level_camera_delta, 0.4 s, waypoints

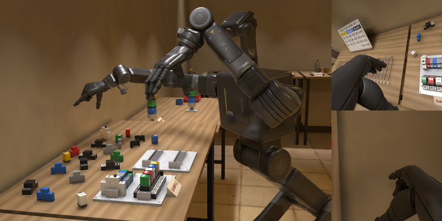R -380 314 1695, -49 82 30, -77 -25 -59, 72, tips 15 -12 123, 15 106 124, 6 44 74, -10 40 66, -22 39 59. L 3 164 1034, 0 100 0, 92 0 40, 96, tips 15 12 123, 21 -106 124, 4 -106 125, -13 -107 122, -28 -104 102. Base. Camera 502, -1 20 98, 100 3 0

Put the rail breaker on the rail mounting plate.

R540544558464547470499t500500500i500500500m500500500r500500500l500500500 L500500500500500500500 B500500500
